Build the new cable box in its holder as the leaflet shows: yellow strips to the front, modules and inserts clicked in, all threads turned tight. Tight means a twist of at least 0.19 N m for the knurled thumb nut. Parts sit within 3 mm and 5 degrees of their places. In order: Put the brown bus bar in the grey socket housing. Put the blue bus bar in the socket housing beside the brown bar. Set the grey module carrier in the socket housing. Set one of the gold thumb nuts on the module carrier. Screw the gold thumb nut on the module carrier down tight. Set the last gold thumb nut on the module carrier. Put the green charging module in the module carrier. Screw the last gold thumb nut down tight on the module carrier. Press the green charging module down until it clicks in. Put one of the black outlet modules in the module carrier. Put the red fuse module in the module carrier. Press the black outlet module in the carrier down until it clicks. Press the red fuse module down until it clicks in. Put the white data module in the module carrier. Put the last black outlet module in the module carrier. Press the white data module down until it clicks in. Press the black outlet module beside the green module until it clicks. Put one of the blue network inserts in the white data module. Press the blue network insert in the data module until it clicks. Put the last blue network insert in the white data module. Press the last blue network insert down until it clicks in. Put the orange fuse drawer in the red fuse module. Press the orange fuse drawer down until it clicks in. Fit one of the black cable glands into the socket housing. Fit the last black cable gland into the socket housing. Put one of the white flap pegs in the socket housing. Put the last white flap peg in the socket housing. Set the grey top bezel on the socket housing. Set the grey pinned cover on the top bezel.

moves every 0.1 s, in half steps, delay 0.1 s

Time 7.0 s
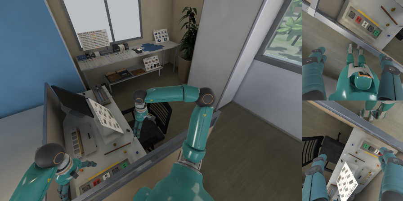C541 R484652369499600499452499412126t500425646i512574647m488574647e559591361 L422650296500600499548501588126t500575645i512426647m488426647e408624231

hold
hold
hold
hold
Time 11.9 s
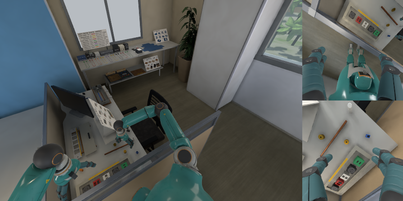C541 R442726382501600499596499472096t500442645i512554646m488554646e512648397 L421650296500600499548501588126t500575645i512426647m488426647e408624230

R473582510502464501500t500508500i500488500m500488500e466542487
R485572505501476503500t500508500i500488500m500488500e477540491
R495556501t500509500i500488500m500488500
R500536500t500509500i500488500m500488500
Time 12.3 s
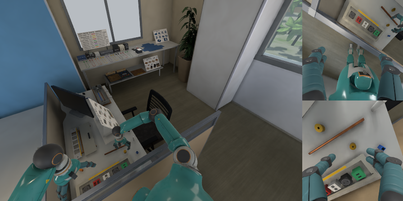C541 R436744384501600500600499501073t500450646i512540647m488540647e504658394 L421650296500600499548501588126t500575645i512426647m488426647e408624230

R500518500500500500500t500509500i500494500m500494500
R500506500t500510500i500495500m500495500
Rt500512500i500496500m500496500
Rt500512500
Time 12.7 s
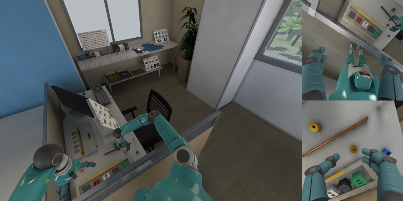C541 R436749384500600500600500502052t500461646i512530647m488530647e503661394 L421650296500600499548501588126t500575645i512426647m488426647e408624230

Rt500506499i500494499m500494499
Rt500502500i500499500m500499500
Rt500506499i500495499m500495499
Rt500514497i500491498m500491498
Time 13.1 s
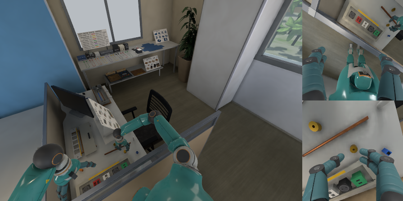C541 R436749384500600500600500502037t500471645i512525646m488525646e503661394 L421650296500600499548501588126t500575645i512426647m488426647e408624230

Rt500501500i500502500m500502500
hold
hold
hold
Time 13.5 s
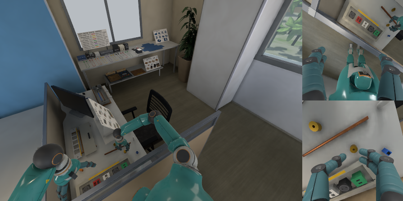C541 R436749384500600500600500502033t500475645i512524646m488524646e503661394 L421650296500600499548501588126t500575645i512426647m488426647e408624230

hold
hold
R502524501
R502548504502498501500
R503548502
